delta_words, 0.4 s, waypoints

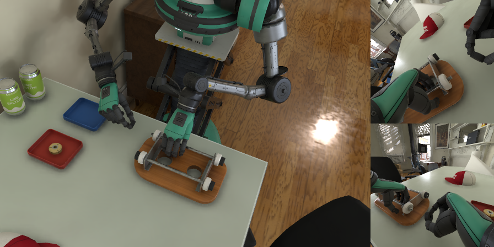R -96 770 712, 60 75 -28, -19 -20 -96, 10, tips 15 30 124, 16 64 125, 7 45 63, -10 43 56, -22 42 50. L 37 805 654, -2 100 0, 38 1 92, 22, tips 16 -28 124, 20 -65 125, 4 -66 125, -12 -66 122, -28 -68 109. Camera 837, 8 73 68, 99 -10 0

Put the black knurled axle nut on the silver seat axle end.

R right 29 down 5 near 14 tipnear 1 cw 7 tipright 22 close 10t502519494i502482494m500500500r500500500l500500500 L right 2 down 16 away 2 tipright 1 open 11t499510502i500499501m499498501r500500500l500500500
